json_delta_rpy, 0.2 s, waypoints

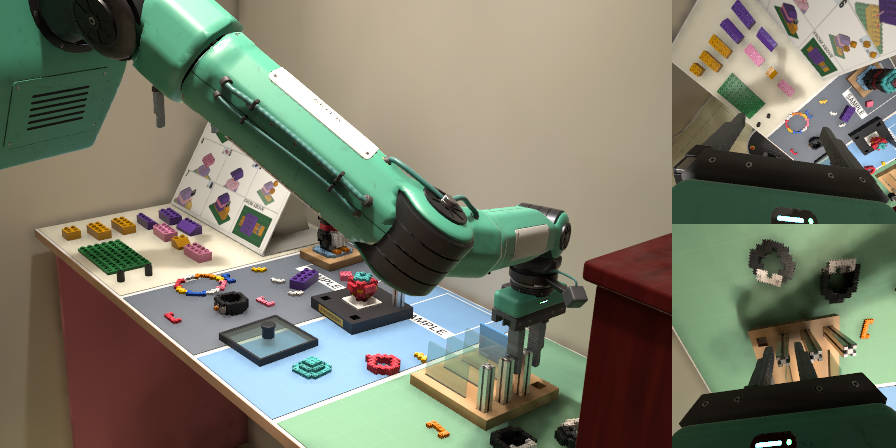R 529 -560 73, 0 0 -100, -95 32 0, 30. L 659 240 291, 0 0 -100, 29 -96 0, 110. Base. Camera -616 -992 709, 78 53 -34, 57 -82 2

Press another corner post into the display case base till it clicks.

{"right": {"position": {"x": -0.2, "y": 0.0, "z": -0.4}, "grip": 0.00}, "left": {"position": {"x": 0.0, "y": -0.2, "z": 0.2}}, "base": {"forward": 0.1, "left": 0.1, "turn_left": 0.0}}
